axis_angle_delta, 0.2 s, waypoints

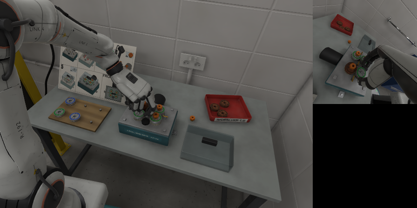R 493 -143 125, 0 -1 -100, -22 -97 1, 53, tips 21 29 177, 34 102 178, 9 103 178, -14 59 82, -31 58 74. Base. Camera -70 -294 699, 72 10 -68, 18 -98 4

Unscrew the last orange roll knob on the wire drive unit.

position: 0.4 0.0 2.2; rotation: 0.00 0.00 -1.00 10.5; gripper: 5.3; thumb: 0.0 0.0 0.0; index: 0.0 0.1 0.0; middle: 0.0 0.1 -0.1; ring: 0.0 -0.1 0.6; little: 0.1 -0.2 0.8
base: 0.0 0.0 0.0
